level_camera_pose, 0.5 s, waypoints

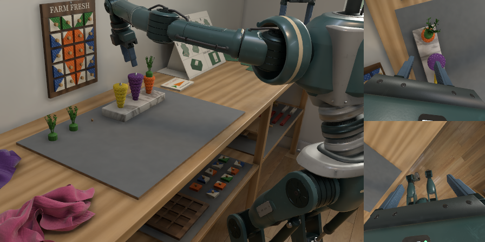R 440 223 1432, 0 100 0, 91 0 41, 110. L -165 386 1338, 23 96 15, 53 1 -85, 52. Base. Camera 1366, 3 42 91, 100 -6 0
R610556608500600500591500541110 L459596585523596515553501415052 B500500500

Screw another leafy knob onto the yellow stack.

L439597556506596527598500479052
